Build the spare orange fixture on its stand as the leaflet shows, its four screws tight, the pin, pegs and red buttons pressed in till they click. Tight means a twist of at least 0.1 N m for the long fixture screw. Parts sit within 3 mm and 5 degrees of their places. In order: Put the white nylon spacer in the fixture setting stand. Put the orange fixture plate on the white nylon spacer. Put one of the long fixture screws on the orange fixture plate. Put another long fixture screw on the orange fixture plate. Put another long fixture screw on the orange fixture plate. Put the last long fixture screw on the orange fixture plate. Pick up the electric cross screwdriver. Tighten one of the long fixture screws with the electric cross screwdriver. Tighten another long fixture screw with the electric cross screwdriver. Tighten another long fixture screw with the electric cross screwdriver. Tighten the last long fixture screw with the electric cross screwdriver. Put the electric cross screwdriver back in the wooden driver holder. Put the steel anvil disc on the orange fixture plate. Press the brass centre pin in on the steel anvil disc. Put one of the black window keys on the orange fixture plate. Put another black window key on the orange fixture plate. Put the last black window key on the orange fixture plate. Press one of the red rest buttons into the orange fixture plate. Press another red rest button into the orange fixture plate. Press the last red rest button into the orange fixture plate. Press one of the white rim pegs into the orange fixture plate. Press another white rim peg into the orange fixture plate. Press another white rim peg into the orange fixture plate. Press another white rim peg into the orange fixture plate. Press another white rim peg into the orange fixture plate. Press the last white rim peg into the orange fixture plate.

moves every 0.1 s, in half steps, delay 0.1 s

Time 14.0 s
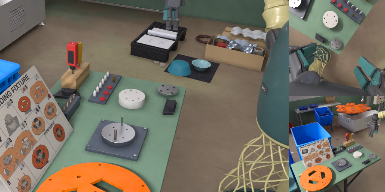C530 R544639647500600500493500600112e636544714

hold
B499500505
B497500516
R500500498 B495500532
R499500494 B493500547
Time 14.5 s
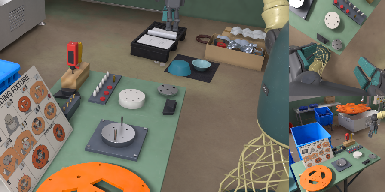C530 R543639644500600500491500600112e634544713

B491500557
B489499564
B489499569
R502498498 B489499567
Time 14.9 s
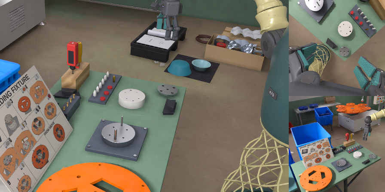C530 R538639619501600500475500597112e616544702

B490499562
B491500554
B493500542
R500500502 B496500527
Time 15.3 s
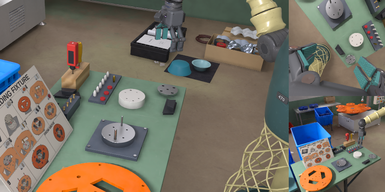C530 R539639588500600501456500590112e600543687

hold
R501500504
hold
hold
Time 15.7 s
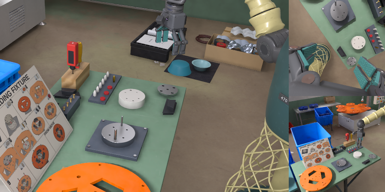C530 R540639583500600501453500588112e596544683

R500500498
hold
hold
hold
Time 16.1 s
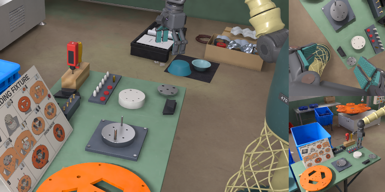C530 R540639583500600500453500588112e596544683

hold
R497512503500506500500
R490528508500514500500
R479550515500528498500
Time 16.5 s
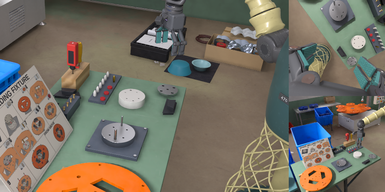C530 R539641584500600500456500590112e596544683

R470570521502544498500e483498477
R465582526502560498500e480496467
R463582527500570498500e481492459
R467576526500572498500e482490455
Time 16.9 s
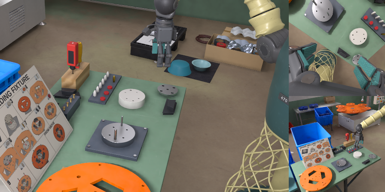C530 R532657589503600500492500600112e592543678

R471574525499572496500e481492453
R470572523500572498500e479494451
R468570521498572498500
R468570521498572498500
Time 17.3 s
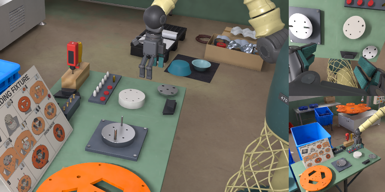C530 R525674595505600498546500589112e588542667

R468572523498572498500
R468574523498568498500e465512454
R468574523498564498500e461520462
R470570523498556500500e462522465
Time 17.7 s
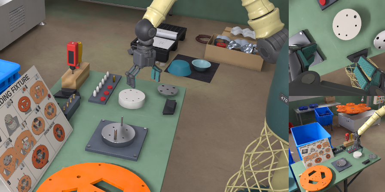C530 R518690600505600493586499552112e580543656

R472562521498546500500e465522471
R479550517498534500500e469520478
R484538512498524502500
R488526509498514502500
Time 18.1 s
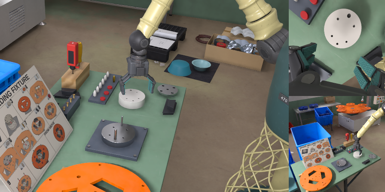C530 R513703604503600491598499522112e572549650

R493518506500508500500
R497510503500504500500
hold
hold
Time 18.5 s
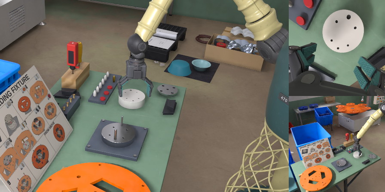C530 R511707606502600490599500516112e569551648

hold
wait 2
R500500500
R500500500500502500500
hold
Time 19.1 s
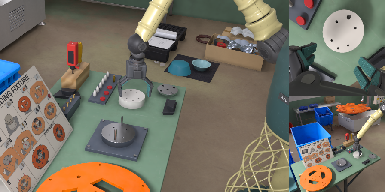C530 R511707606501600490599500516112e569551648

hold
R500512500
R500528502
R498542502
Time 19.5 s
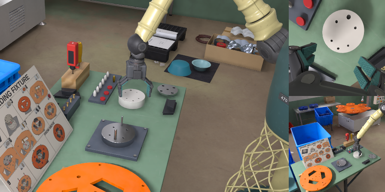C530 R511707606501600490599500515112e568551648

R499548504
R500550502e470530494
R500546502
R501534504
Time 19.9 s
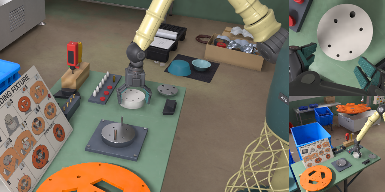C530 R510717607502600491599500515112e562557646

R501520504
R499510504
R499504506
R499502506
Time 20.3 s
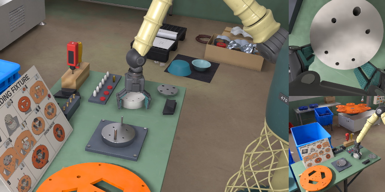C530 R510724608502600490599500515112e559561645

R499500506
hold
hold
hold
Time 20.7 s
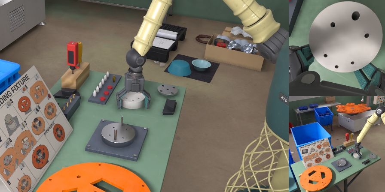C530 R510724609501600490599500515112e559561646

hold
R500500500500500500460
R500500502500500500460
R500500502500500500460
R500500502
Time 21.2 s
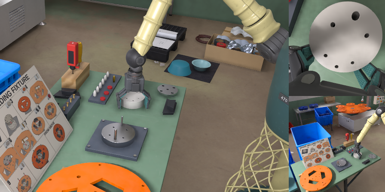C530 R510724609501600490599500515112e559561646

R500500502
R500500502
hold
hold
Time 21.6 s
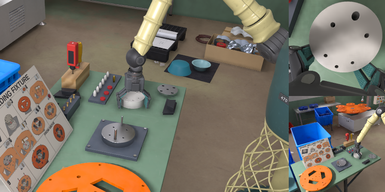C530 R510724609501600490599500515111e559561647

R500496500
R500492500500498500500
R500482500500496500500
R500470500502492502500
R502460498502484502500
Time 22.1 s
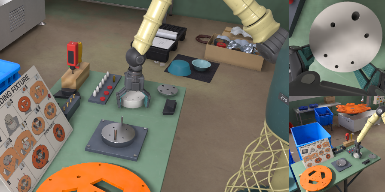C530 R510723610502599490599500516111e560561648

R503454493502476500500e522482526
R500450490502470500500
R497452486502466500500
R498456480500464500500
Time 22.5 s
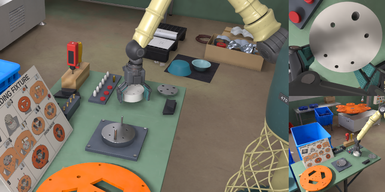C530 R510715609503600490595500530111e564557653

R497460476500464502500
R496466474502464502500e505500513
R496472472502464500500e499506513
R495476468500462500500e495508505
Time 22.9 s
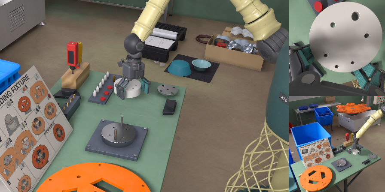C530 R509705604505600492581500558111e566556658

R495478466500460502500e492508502
R495480466500460502500e490510500
R496484464500460500500e487512497
R494488464500460502500e486516493
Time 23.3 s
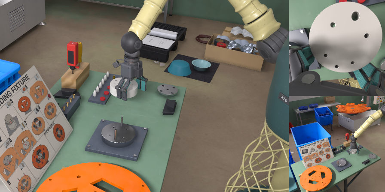C530 R508701597508600494560500580111e564558659

R494490464500460502500e486516491
R496492464500460502500e484516491
R494492464500460502500e483516489
R495496466500460502500e483516487
